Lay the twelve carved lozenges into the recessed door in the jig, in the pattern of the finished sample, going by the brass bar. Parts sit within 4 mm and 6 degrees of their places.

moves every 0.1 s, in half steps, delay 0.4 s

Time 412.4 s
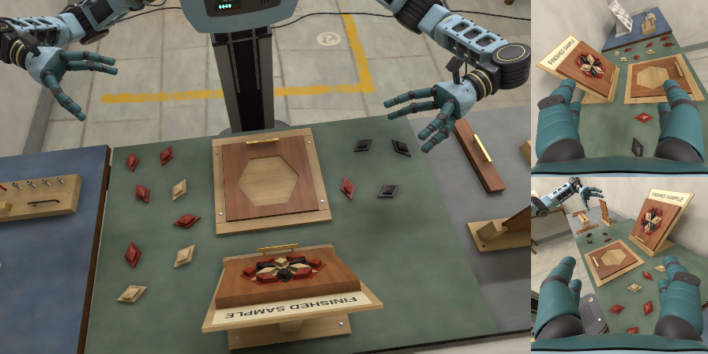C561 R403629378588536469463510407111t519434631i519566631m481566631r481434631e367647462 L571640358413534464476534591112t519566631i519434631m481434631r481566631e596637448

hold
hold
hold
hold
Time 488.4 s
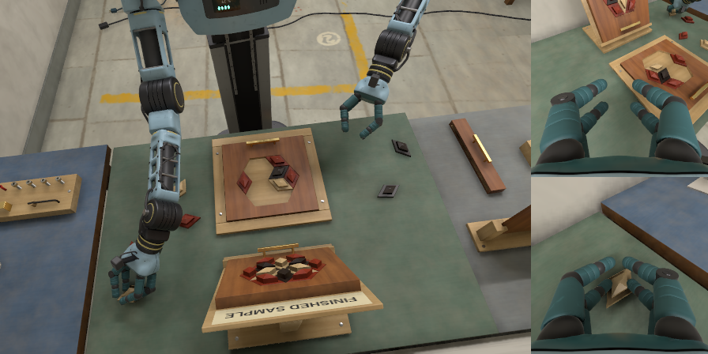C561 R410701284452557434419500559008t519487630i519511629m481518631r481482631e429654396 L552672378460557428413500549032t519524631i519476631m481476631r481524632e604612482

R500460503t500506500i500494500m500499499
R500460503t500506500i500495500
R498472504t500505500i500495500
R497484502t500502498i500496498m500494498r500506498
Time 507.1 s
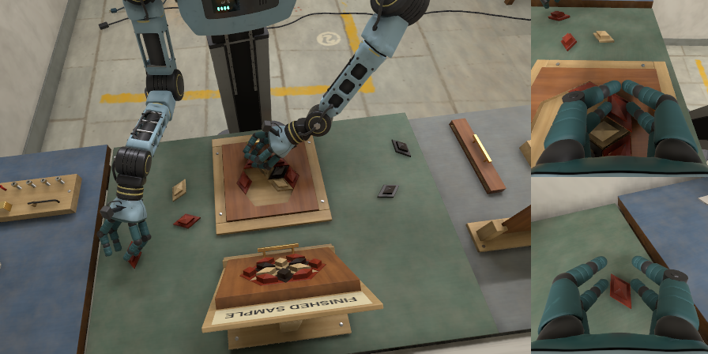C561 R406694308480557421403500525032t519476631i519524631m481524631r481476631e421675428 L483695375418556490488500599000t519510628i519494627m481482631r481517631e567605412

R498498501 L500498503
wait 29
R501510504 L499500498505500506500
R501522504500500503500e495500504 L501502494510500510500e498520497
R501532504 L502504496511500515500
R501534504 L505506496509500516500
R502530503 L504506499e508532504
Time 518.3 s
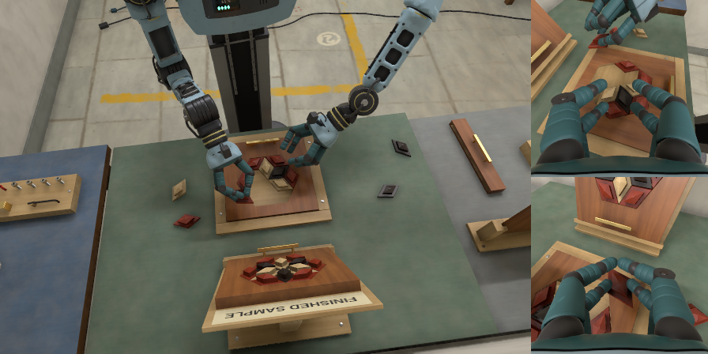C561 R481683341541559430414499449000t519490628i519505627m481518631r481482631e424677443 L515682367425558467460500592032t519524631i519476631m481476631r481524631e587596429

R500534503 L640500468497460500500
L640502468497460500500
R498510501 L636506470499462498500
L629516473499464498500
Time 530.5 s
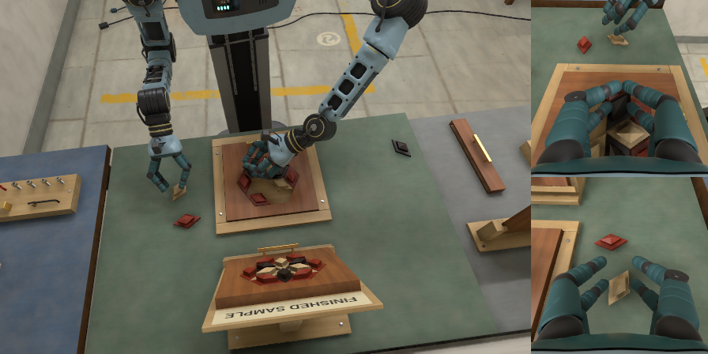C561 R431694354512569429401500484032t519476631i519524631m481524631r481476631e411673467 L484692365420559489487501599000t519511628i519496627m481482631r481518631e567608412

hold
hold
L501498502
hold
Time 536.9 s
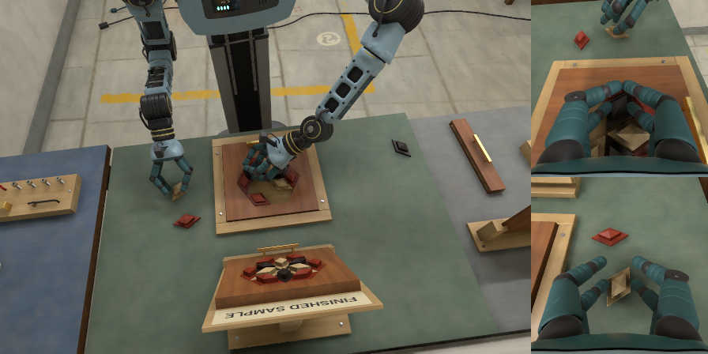C561 R431699354512569429401500484032t519476631i519524631m481524631r481476631e412673468 L483696365422561487489507599000t519511628i519496627m481482631r481518631e567610412

Rt500502499i500497499m500497499r500503499 L498502501507500492500
Rt500503498i500493498m500493497r500508497 L497504500509500489500
Rt500506497i500489496m500488495r500512495 L496504498511500485500
Rr500513495 L494504499511500485500
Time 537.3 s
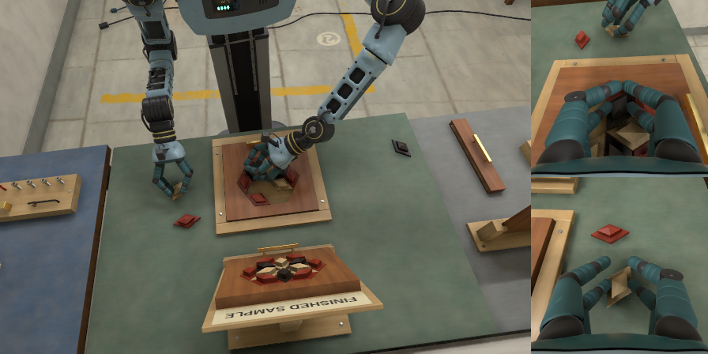C561 R431701354512569429401500484020t519482631i519518631m481519631r481481631e412673468 L484696366421560486489508599000t519511628i519496627m481482631r481518631e568611412

R500494503
R500486503t500498500i500501500m500492497r500508497
R501474502t500499500i500501500m500489496r500511496 L498500501500500497500
R501466502t500501500i500499500m500488496r500512496
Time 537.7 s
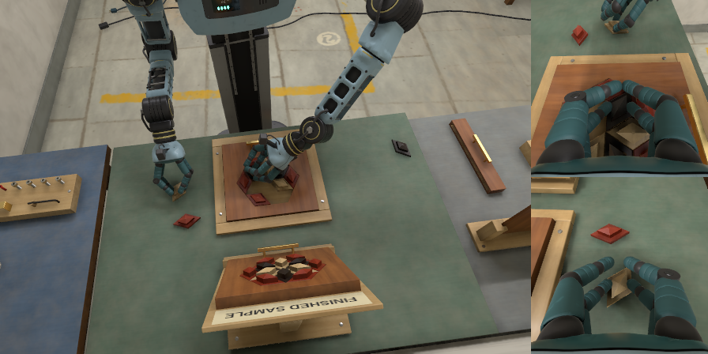C561 R431701354512569429401500484008t519487629i519511629m481518631r481482631e412673468 L484697365424564489489504599000t519511628i519496627m481482631r481518631e564608410

R501460502
R500462503t500501500
R500472503
hold
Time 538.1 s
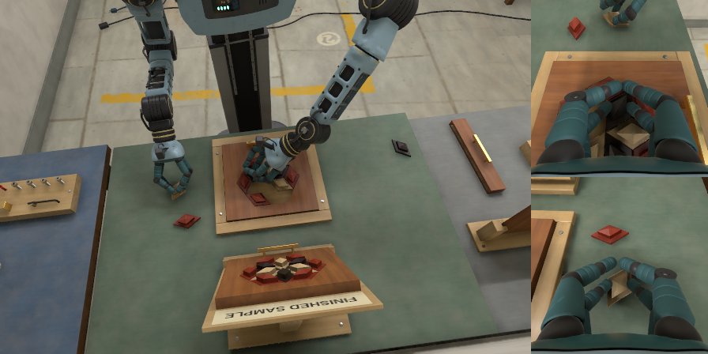C561 R431700355511570429401500484002t519489628i519507627m481518631r481482631e412673468 L484697365427568491489501599000t519511628i519496627m481482631r481518631e560605409

R501492502
hold
hold
hold
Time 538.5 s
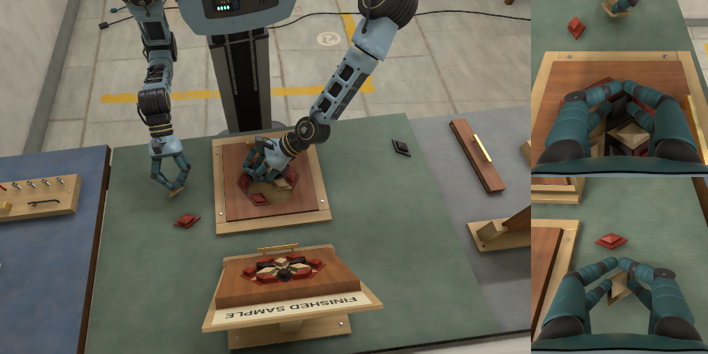C561 R431694355511569429401500484000t519490628i519506627m481518631r481482631e412673467 L484697365427568491489501599000t519511628i519496627m481482631r481518631e560605409

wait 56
L498498504
hold
hold
L498500504
hold
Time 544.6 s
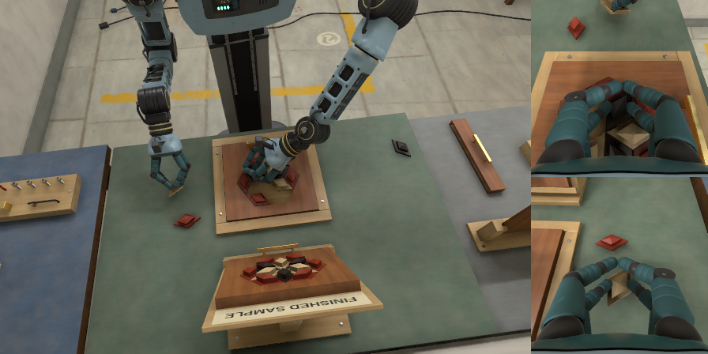C561 R431693355512569429401500484000t519490628i519506627m481518631r481482631e412673467 L484698365427568491489501599000t519511628i519496627m481482631r481518631e560605409

L500500503
hold
hold
hold
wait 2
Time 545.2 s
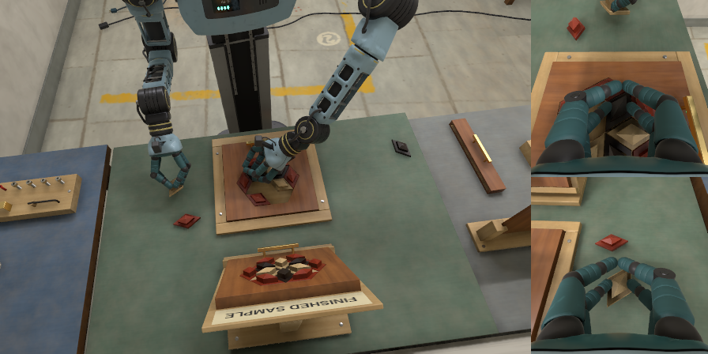C561 R431693354512569429401500484000t519490628i519506627m481518631r481482631e412673467 L483697365427568491489501599000t519511628i519496627m481482631r481518631e560605409

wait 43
L500494503
L500488503
L502484503500498510500
L507482502499496518500
L508488501498496521500
L508492501497498520500
hold
hold
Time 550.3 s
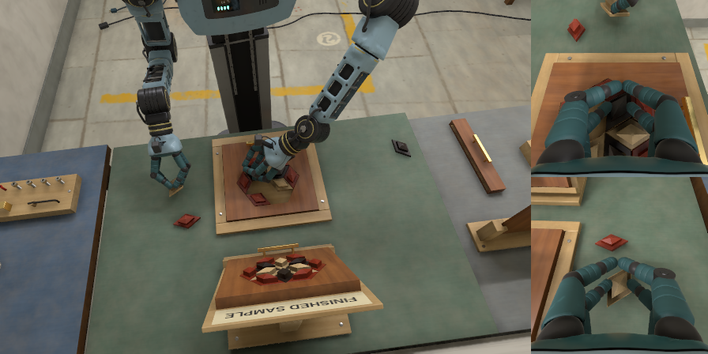C561 R431693354512569429401500484000t519490628i519506627m481518631r481482631e412673467 L483696365427568491489501599000t519511628i519496627m481482631r481518631e561604409

hold
hold
hold
hold
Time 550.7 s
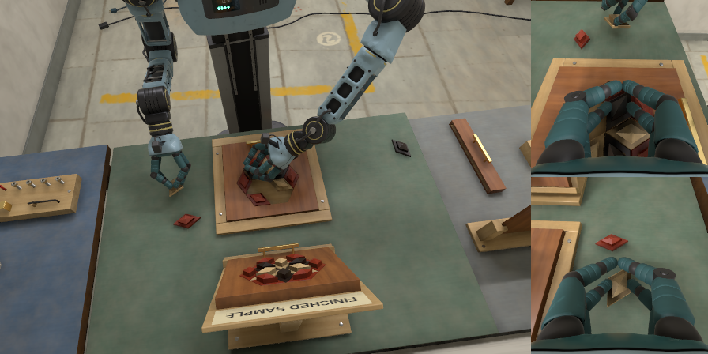C561 R431693355512569429401500484000t519490628i519506627m481518631r481482631e412673467 L484695365421560489488501599000t519511628i519496627m481482631r481518631e566609411

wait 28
L500504503
L500508503
L500510503
L498510501498500501500
L500508503
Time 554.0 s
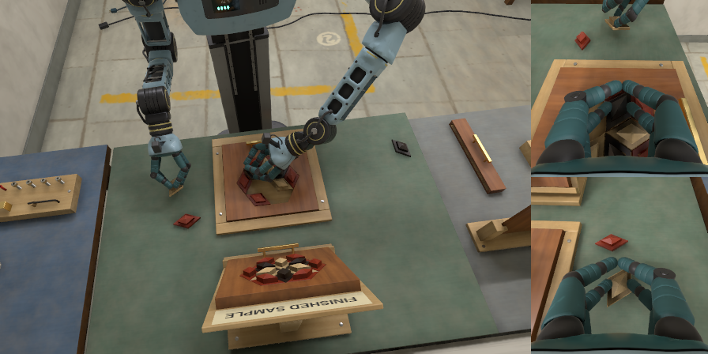C561 R431693355512569429401500484000t519490628i519506627m481518631r481482631e412673467 L484695365420559489488501599000t519511628i519496627m481482631r481518631e567610412

L500506503
hold
L501502502
L500502503
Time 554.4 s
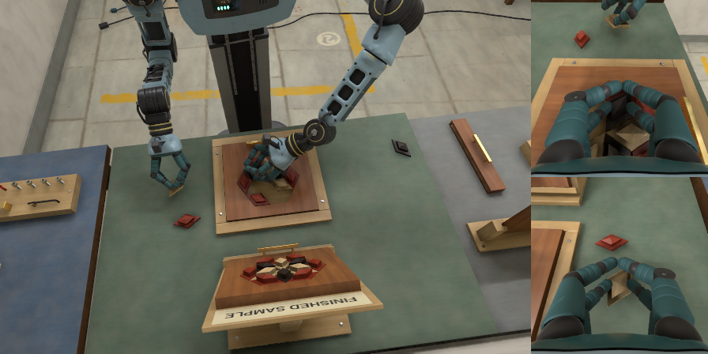C561 R431693355512569429401500484000t519490628i519506627m481518631r481482631e412673467 L484696365420559489488501599000t519511628i519496627m481482631r481518631e567611412

L500502503
hold
hold
hold
hold
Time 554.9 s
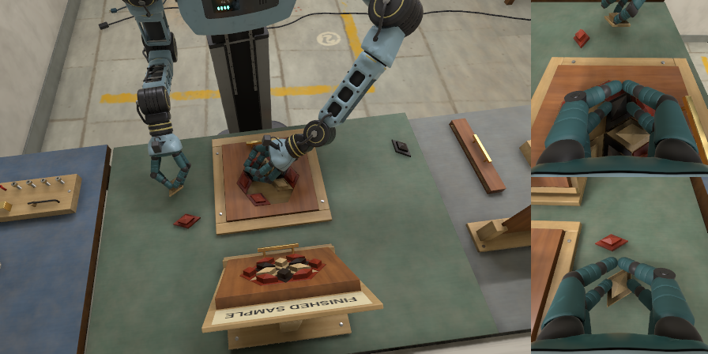C561 R431693355512569429401500484000t519490628i519506627m481518631r481482631e412673467 L484697365420558489488501599000t519511628i519496627m481482631r481518631e567612412

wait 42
Lt500501500i500499500m500513495r500489496
L500500503t500505502i500492503m500506498r500495499
Lt500510503i500485504m500499499r500502500
Lt500510503i500484504m500496500r500505501
Li500488502m500495500r500506500
Lr500507501
Lm500498500r500507501
Lt500501500m500500499r500508501
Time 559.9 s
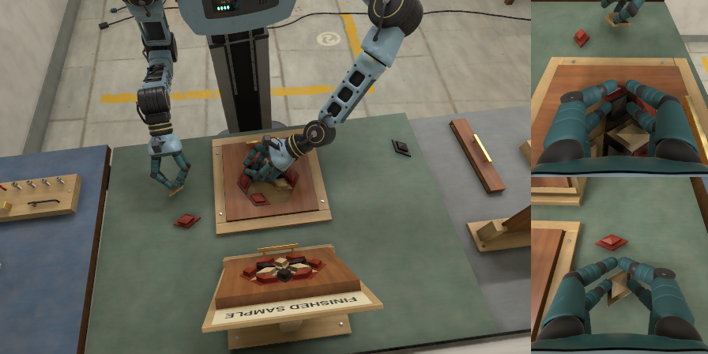C561 R431693355512569429401500484000t519490628i519506627m481518631r481482631e412673467 L484697365420558489488501599015t519518630i519486630m481481631r481518630e567612412

Lm500501500r500508502
Lr500509502
Lr500510502
hold
Lr500511502
hold
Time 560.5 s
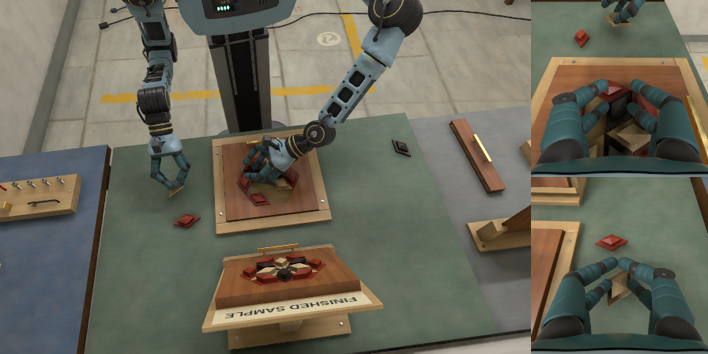C561 R431693354512569429401500484000t519490628i519506627m481518631r481482631e412673467 L484697365420558489488502599029t519523631i519477631m481478631r481519630e567612412

Lr500512502
L499498506
L499486506r500513502
L500470507t500501500i500499500m500498500r500514502
L510448507500492500500
Re492500496 L522434506502484499500t500501500i500499500
Re463496490 L524442505500484500500i500499500r500506500
Re427488481 Lr500495499
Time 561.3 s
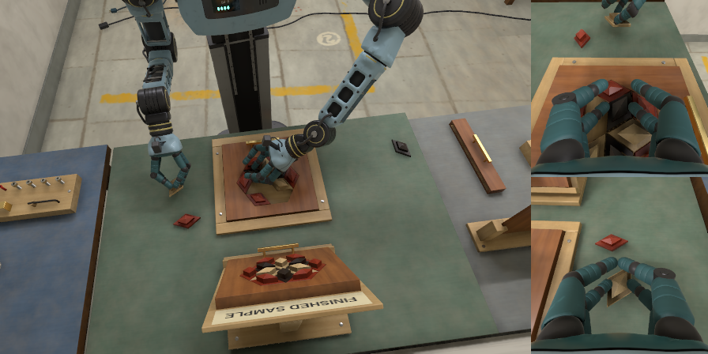C561 R431693354512570429401500484000t519490628i519506627m481518631r481482631e412673467 L484696365420558489488502599029t519523631i519477631m481478631r481522631e567612412

Re398480473 Lr500491499
Re387470464
Re385462458
Re387456451
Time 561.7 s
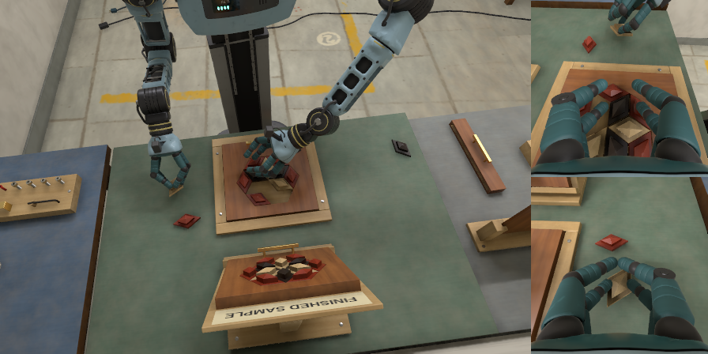C561 R431693355512569429401500484000t519490628i519506627m481518631r481482631e411673467 L487688366421559484482501598031t519524631i519476631m481476631r481534632e571604414

R501492502e409458453 L514492505500492500500
R504476499500500500500e442472458 L536484506502476499500
R517458493500504500500e485498456 L556478509502462499500
R539444482500510500500e525524440 L570478511500454497500
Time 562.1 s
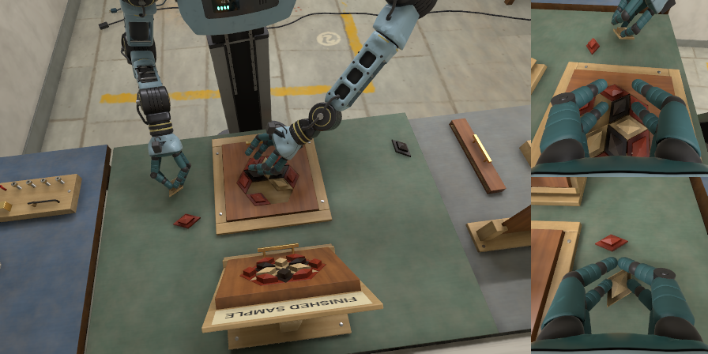C561 R431693354511569429401500484000t519490628i519506627m481518631r481482631e394670462 L487686366421559483480501598032t519524631i519476631m481476631r481526631e572603415

R566444469500516500500e567544419 L574482513500452497500
R593456457500524500500e605554403 L575488512502452499500
R616472455500530500500e635552399 L574492510502450499500
R632484461500536500500e652540407 L573496511502450499500e564544577
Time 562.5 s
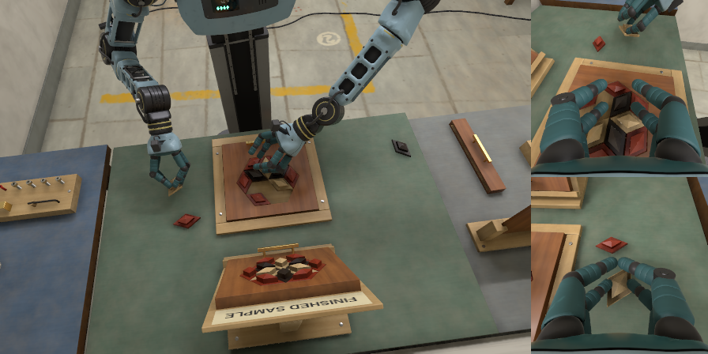C561 R431691354511569429401500485000t519490628i519506627m481518631r481482631e383665456 L491685366423559475470501595032t519524631i519476631m481476631r481525631e577602418

R640488475500538500500e657524420 L574498513502450499500e558554584
R645490491500538500500e659510436 L573500516503450498500e552562586
R640492509499538498500e650498455 L575500515502450496500e544558584
R632494525497538500500e638488472 L575500515502450496500
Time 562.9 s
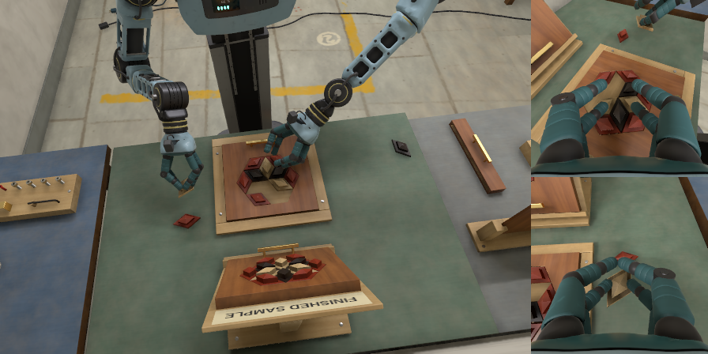C561 R443684348503570429400500496000t519490628i519506627m481518631r481482631e397672442 L503682367433560456446501584032t519524631i519476631m481476631r481525631e589604429

R617498538497536500500e620482484 L575500515500450497500
R601508547497530500500e590480484 L574498513502450499500
R577522545499524498500e559484486 L572498514502450499500e514528557
R553536536499518498500e533490488 L572496514502450499500e512524551
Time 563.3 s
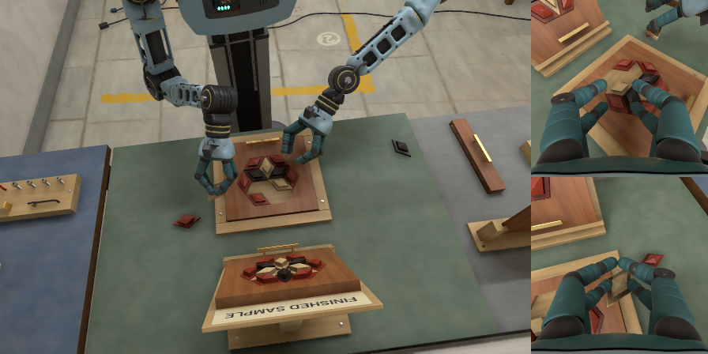C561 R465683344487570430402500518000t519490628i519506627m481518631r481482631e421675431 L515682368448561441425500566032t519524631i519476631m481476631r481525631e597612442

R532548524e514494492 L571498515502450499500e509522546
R515550514e505500504 L572498514502448499500e507520540
R505546506502502499500e503502510 L571500515502448499500
R498536504 L572500517502448499500
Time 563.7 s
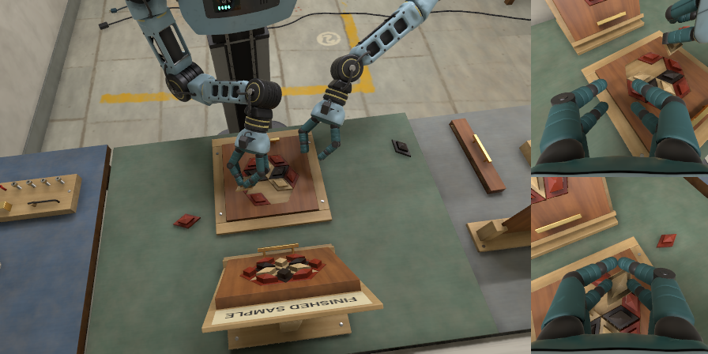C561 R482684351474570433406500535000t519490628i519506627m481518631r481482631e437673428 L528682370466563430410501544032t519524631i519476631m481476631r481525631e601617452

R497524502 L572500517502450499500
L572498517502450499500e500518524
R498506501 L572498517503450500500e496534532
L570498518503450500500e493548537
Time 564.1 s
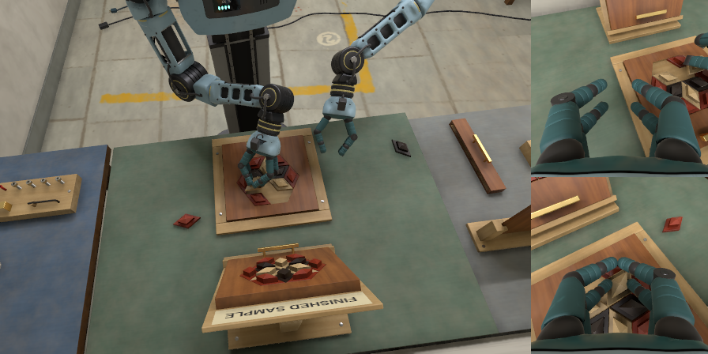C561 R487692353471570434408500540000t519490628i519506627m481518631r481482631e439672428 L540682372487564424402500517032t519524631i519476631m481476631r481525631e603621459

L573500519504448499500e489554535
L573500519503448498500e486560535
L571500520502448499500e482560533
L573500521502448499500e478560528
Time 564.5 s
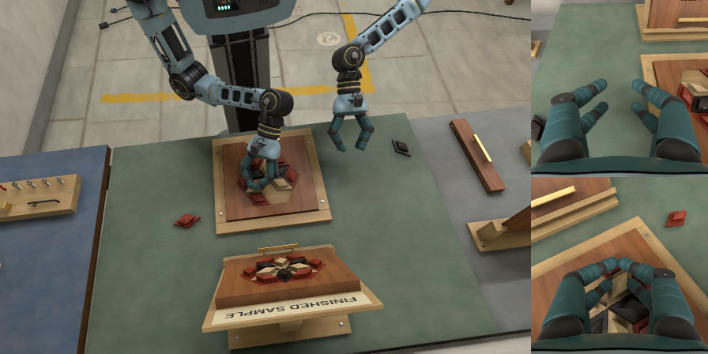C561 R486695353471570435408500540000t519490628i519506627m481518631r481482631e439673429 L552682374507565424400500490032t519524631i519476631m481476631r481525631e603623464

L573500521503448500500e476560528
L574500523503448500500e473560524
L574502523503448500500e468562521
L574506523503448500500e467562516
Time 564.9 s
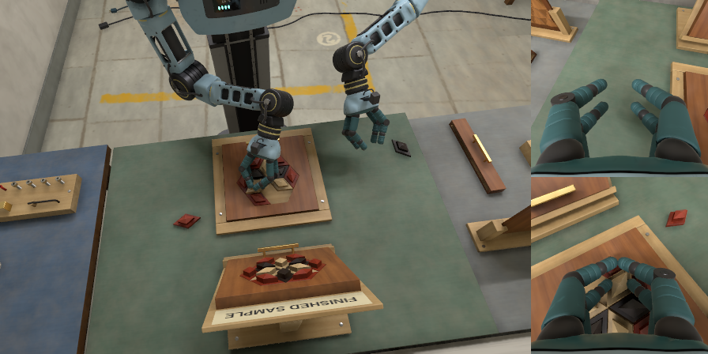C561 R487695353472570435408500540000t519490628i519506627m481518631r481482631e439673429 L564682377527566430407500464032t519524631i519476631m481476631r481525631e601631469

L571510523501448502500e464562511
L569514524501450502500e461560508
L566518523501452502500e459558505
L561524522503454500500e458554503
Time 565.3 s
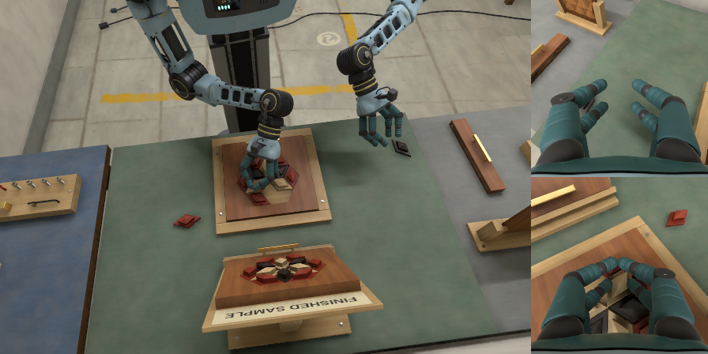C561 R487695353472570435408500540000t519490628i519506627m481518631r481482631e439673429 L577682380545567441420500440032t519524631i519476631m481476631r481525631e598640474

L553532521502460499500e458552501
L542540517502468499500e458546501
L527544513500478500500e462540503
L515540507e470530502
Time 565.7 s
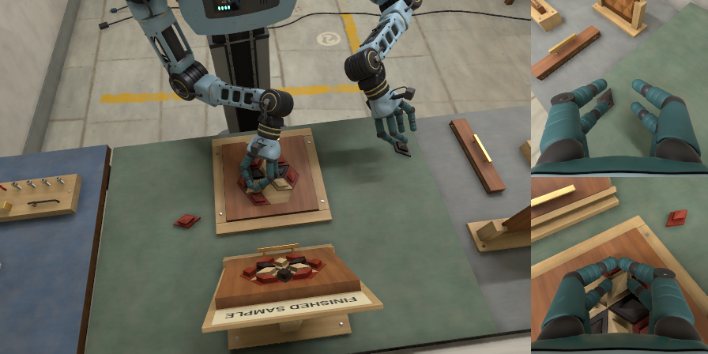C561 R487695353471570435408500540000t519490628i519506627m481518631r481482631e439673429 L589684384558569456439500421032t519524631i519476631m481476631r481525631e592649476

L504530505500494500500
L498516501
hold
hold
